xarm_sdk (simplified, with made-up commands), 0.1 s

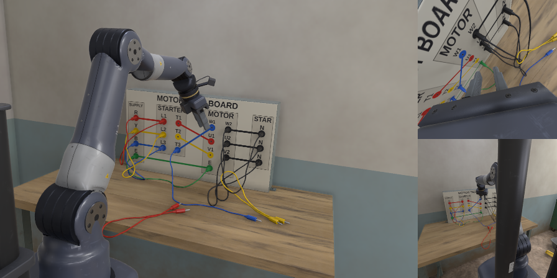R 648 -73 253, 42 -27 -87, -64 -77 -7, 28. Base. Camera -459 -458 503, 92 30 -25, 32 -94 5
arm.set_servo_cartesian([647.5, -73.2, 253.1, -175.2, -29.8, -42.2])
arm.set_gripper_position(218)
base.move(0.0, 0.0, 0.0)

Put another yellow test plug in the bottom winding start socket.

arm.set_servo_cartesian([634.7, -105.0, 268.5, -175.8, -29.9, -51.4])
